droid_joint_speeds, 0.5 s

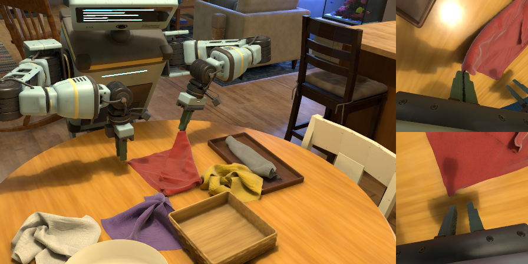R joints 130 34 -96 124 92 -85 0, 405 -105 51, 1 0 -100, 100 0 1, 22. L joints 138 54 -100 136 100 -65 103, 374 136 87, 0 -34 -94, 39 -87 32, 2. Torso joints 293. Base. Camera 1450 -469 717, -75 47 -47, 51 86 5

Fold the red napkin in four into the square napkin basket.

[-0.05, -0.13, -0.03, -0.02, -0.07, 0.03, 0.12, 0.80, 0.00, 0.10, -0.08, 0.01, -0.04, 0.09, 0.11, 0.97, 0.000, 0.000, 0.000, 0.000]
